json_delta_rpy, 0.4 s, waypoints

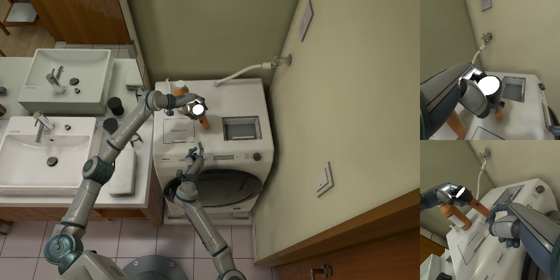R 631 157 83, 31 89 -34, 93 -35 -7, 0, tips 32 78 94, 29 110 115, 5 29 74, -8 26 68, -19 28 64. L 785 215 147, 19 -54 -82, -95 10 -29, 43, tips 13 -18 122, 21 -79 123, 4 -74 123, -12 -72 120, -28 -74 108. Camera 285 -224 1189, 36 28 -89, 63 -78 2

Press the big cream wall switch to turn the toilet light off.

{"right": {"position": {"x": -0.1, "y": -0.4, "z": 0.0}, "thumb": {"thumb_x": 0.0, "thumb_y": -0.1, "thumb_z": 0.0}, "index": {"index_x": -0.1, "index_y": 0.1, "index_z": 0.0}, "middle": {"middle_x": 0.0, "middle_y": 0.0, "middle_z": -0.1}, "ring": {"ring_x": -0.6, "ring_y": -0.3, "ring_z": -0.2}, "little": {"little_x": 0.3, "little_y": 0.3, "little_z": 0.6}}, "left": {"position": {"x": -3.8, "y": -1.1, "z": 5.2}, "rotation": {"roll": 3.7, "pitch": 7.8, "yaw": 3.5}, "grip": 0.31, "thumb": {"thumb_x": 2.1, "thumb_y": -11.4, "thumb_z": -1.8}, "index": {"index_x": -0.5, "index_y": 7.0, "index_z": 0.0}, "middle": {"middle_x": 0.5, "middle_y": 0.5, "middle_z": 0.0}, "ring": {"ring_x": 0.0, "ring_y": -0.8, "ring_z": 0.0}, "little": {"little_x": -0.1, "little_y": 0.0, "little_z": 0.0}}}
